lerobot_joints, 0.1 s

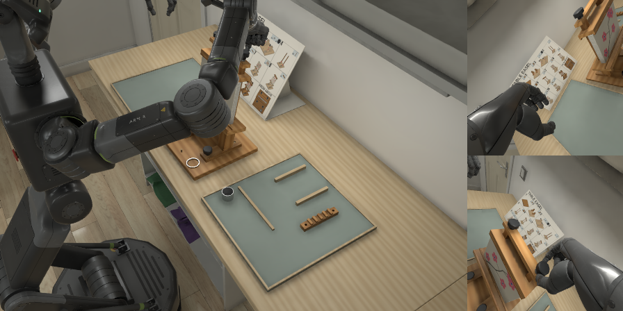R joints 118 33 -92 76 105 -70 17, 556 -105 1236, -7 8 -99, 85 52 -1, 15, tips 16 27 124, 16 68 125, 6 45 62, -11 43 56, -22 42 50. L joints 116 66 -91 90 103 -75 -4, 497 344 1190, 0 0 -100, -87 50 0, 37, tips 15 -21 124, 21 -73 125, 4 -73 125, -12 -73 122, -27 -75 109. Torso joints 327. Base. Camera -40 -1010 1887, 37 61 -70, 85 -53 0
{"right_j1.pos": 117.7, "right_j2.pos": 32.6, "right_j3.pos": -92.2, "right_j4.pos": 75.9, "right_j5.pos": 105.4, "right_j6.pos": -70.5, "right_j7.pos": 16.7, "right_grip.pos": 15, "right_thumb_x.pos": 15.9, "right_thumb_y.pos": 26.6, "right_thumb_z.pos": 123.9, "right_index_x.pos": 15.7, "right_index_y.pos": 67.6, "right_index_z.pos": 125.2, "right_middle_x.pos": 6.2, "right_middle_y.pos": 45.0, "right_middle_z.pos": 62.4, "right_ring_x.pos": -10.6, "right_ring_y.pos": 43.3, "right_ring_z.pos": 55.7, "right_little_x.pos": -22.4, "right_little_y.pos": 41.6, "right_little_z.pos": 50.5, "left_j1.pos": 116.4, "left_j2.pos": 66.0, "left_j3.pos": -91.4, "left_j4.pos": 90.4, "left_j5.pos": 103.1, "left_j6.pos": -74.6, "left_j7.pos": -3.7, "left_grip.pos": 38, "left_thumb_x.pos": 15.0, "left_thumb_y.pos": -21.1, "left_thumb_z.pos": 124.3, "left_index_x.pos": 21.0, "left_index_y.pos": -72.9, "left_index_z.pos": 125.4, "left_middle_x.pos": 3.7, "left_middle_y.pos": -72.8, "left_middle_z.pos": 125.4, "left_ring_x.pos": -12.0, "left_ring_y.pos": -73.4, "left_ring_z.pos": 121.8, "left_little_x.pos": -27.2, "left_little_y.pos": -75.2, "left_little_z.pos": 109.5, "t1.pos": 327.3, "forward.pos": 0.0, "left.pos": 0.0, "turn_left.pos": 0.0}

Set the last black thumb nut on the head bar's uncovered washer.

{"right_j1.pos": 117.7, "right_j2.pos": 32.6, "right_j3.pos": -92.2, "right_j4.pos": 76.0, "right_j5.pos": 105.4, "right_j6.pos": -70.5, "right_j7.pos": 16.6, "right_grip.pos": 0, "right_thumb_x.pos": 17.2, "right_thumb_y.pos": 39.9, "right_thumb_z.pos": 120.3, "right_index_x.pos": 17.2, "right_index_y.pos": 54.7, "right_index_z.pos": 121.9, "right_middle_x.pos": 6.3, "right_middle_y.pos": 45.0, "right_middle_z.pos": 62.4, "right_ring_x.pos": -10.7, "right_ring_y.pos": 43.5, "right_ring_z.pos": 55.6, "right_little_x.pos": -22.0, "right_little_y.pos": 41.6, "right_little_z.pos": 50.4, "left_j1.pos": 116.4, "left_j2.pos": 66.0, "left_j3.pos": -91.4, "left_j4.pos": 90.4, "left_j5.pos": 103.1, "left_j6.pos": -74.6, "left_j7.pos": -3.7, "left_grip.pos": 39, "left_thumb_x.pos": 14.9, "left_thumb_y.pos": -21.2, "left_thumb_z.pos": 124.3, "left_index_x.pos": 21.0, "left_index_y.pos": -72.3, "left_index_z.pos": 125.4, "left_middle_x.pos": 3.7, "left_middle_y.pos": -72.8, "left_middle_z.pos": 125.4, "left_ring_x.pos": -11.9, "left_ring_y.pos": -73.8, "left_ring_z.pos": 121.9, "left_little_x.pos": -27.6, "left_little_y.pos": -75.0, "left_little_z.pos": 109.4, "t1.pos": 327.3, "forward.pos": -0.2, "left.pos": 0.1, "turn_left.pos": 0.0}
